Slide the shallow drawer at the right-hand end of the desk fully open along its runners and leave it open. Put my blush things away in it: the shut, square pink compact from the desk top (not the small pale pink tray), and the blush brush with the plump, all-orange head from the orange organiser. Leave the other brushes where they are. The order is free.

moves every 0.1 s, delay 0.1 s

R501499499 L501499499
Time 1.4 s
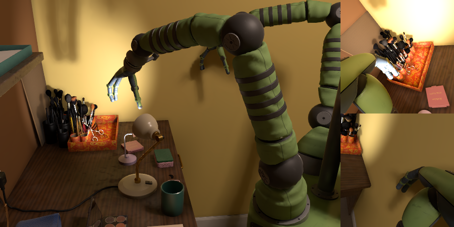C522 R551593615500600500421500562118t515472641i523610644m506610644e663529572 L458604532500600500579500438118t515527641i523390644m506390644e544530449

R501497499 L501497499
R501491499e499492500 L501491499e500492501
R501482499e499483500 L500482499e500483501
R501473499e499475500 L500472499e500475500
R501466499e500472500 L501465500e500472500
R501466500e499472500 L501466500e500471500
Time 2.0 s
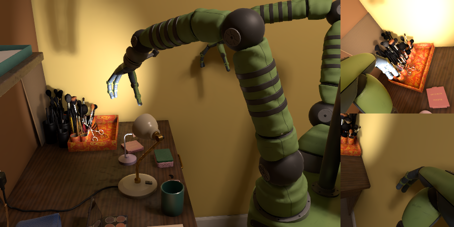C522 R551589615500600500421500562118t515472641i523610644m506610644e663525572 L458600532500600500579500438118t515527641i523390644m506390644e544526449

R500467500e499472501 L501467500e500471500
R501471500e499471501 L501471499e500471500
R501471500e499471501 L501471499e500471500
R501471499e500471500 L501471499e500471500
R501472499e499471500 L501472499e499471501
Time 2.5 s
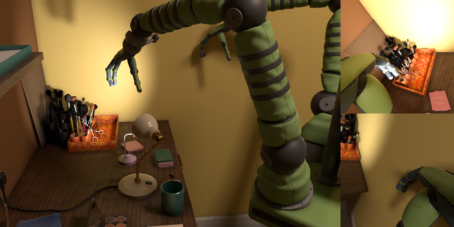C522 R551577615500600500421500562118t515472641i523610644m506610644e663514572 L458587532500600500579500438118t515527641i523390644m506390644e544515449

R501477499e499472501 L501477499e499472502
Re499480501 Le499480502
hold
hold
hold
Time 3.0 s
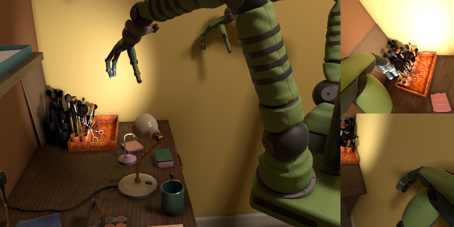C522 R551569615500600500421500562118t515472641i523610644m506610644e663504572 L458580532500600500579500438118t515527641i523390644m506390644e544505449

hold
L505500501500503500500t500498501i500503500m500503500
L510504504499506500500t500493502i500508500m500508500
L518509507499511501500t500489502i500512500m500512500
L525514510498516501500t500490502i500512500m500512500
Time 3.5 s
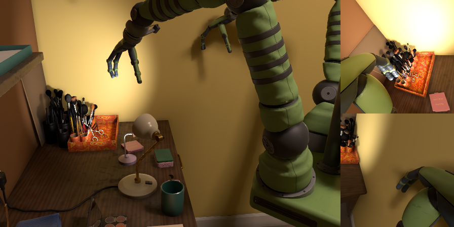C522 R551569615500600500421500562118t515472641i523610644m506610644e663504572 L460580533500600499577499436113t515523642i523395644m506395644e544505449

L533518513498521501500t500492503i500512500m500512500
L537521516497524501500t500490500i500512500m500512500
L540523517497525501500t500492499i500512500m500512500
L541523518497526501500t500495498i500512500m500512500
L542524517497526501500t500495500i500512500m500512500
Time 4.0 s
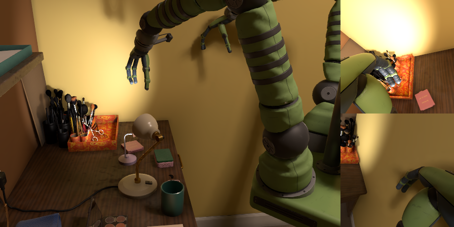C522 R551569615500600500421500562118t515472641i523610644m506610644e663504572 L472588538498600496555498417078t515508644i523415644m506414644e544505447

L542524517497527501500t500493499i500512500m500512500
L542524517497527501500t500491499i500512500m500512500
L542524517497527500500t500493501i500512500m500512500
L542523517497526500500t500490501i500506500m500510500
L542523517497526500500t500488502i500505500m500505500
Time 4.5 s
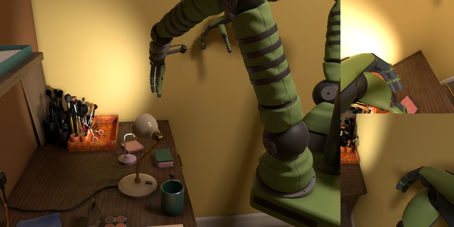C522 R551569615500600500421500562118t515472641i523610644m506610644e663504572 L488598545494600493522494403052t515501645i523434644m506433644e542506449

L542523517497526501500t500488501i500504500m500503500
L542524517497527501500t500488501i500503500
L541525516497527501500t500497500i500501500
L539526516496527501500t500491501i499506498m500504499
L536527515496526501500t500498500i500501500m500501500
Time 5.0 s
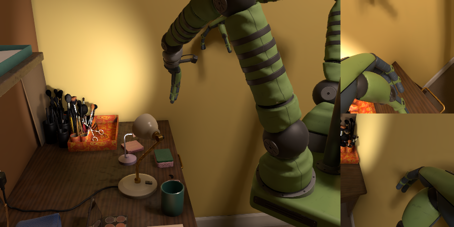C522 R551569615500600500421500562118t515472641i523610644m506610644e663504572 L503608552490599491487490401033t515486646i523438644m506438644e538507454

L533529514497526501500t500495500i500499500
L529531512497526500500t500494500i500501499m500501499
L526533511497527500500t500484500i499508497m500504498
L522535509497527500500t499500500i500499501m500499501
L518537509497527501500m500497501
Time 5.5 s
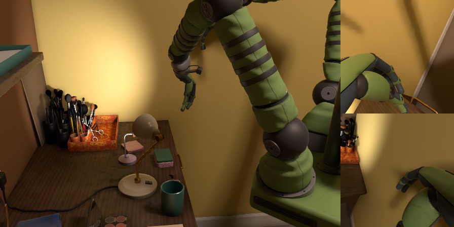C522 R551569615500600500421500562118t515472641i523610644m506610644e663504572 L515620558486598490453485413015t515473647i522444642m506442642e532512463

L514540507497526501500t500508500i501494502
L511542506497526501500
L507544504497526501500
L505546503497527501500
L503547502497526501500e479530533
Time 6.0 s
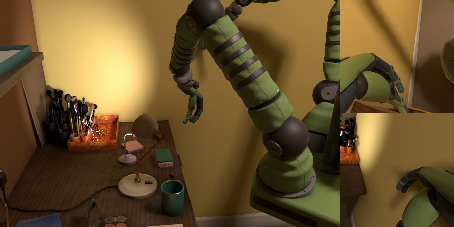C522 R551569615500600500421500562118t515472641i523610644m506610644e663504572 L519636561481598492426480436027t515480647i523438644m506438644e523520475

L502547503497526501500
L502547502496526501500
L502547502497526501500
L502544502497525501500
L502540502497523501500
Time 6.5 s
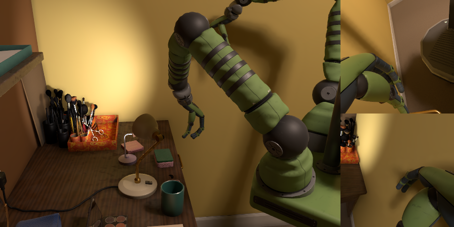C522 R551569615500600500421500562118t515472641i523610644m506610644e663504572 L520654562478597495409477467027t515480647i523438644m506438644e515532487

L502532501498519501500
L501524501498514501500
L501514500
hold
L500502499500502500500
